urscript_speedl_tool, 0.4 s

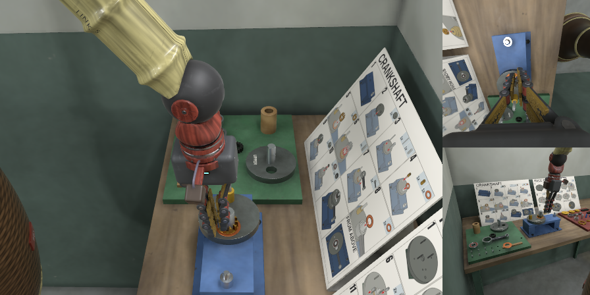R -31 601 524, 7 99 7, -99 6 9, 5. Camera 743, -3 64 77, 100 4 0

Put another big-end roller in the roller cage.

speedl(in_tool([-0.003, 0.000, 0.002, 0.00, 0.00, 0.00]), a=5)
rq_move(255)
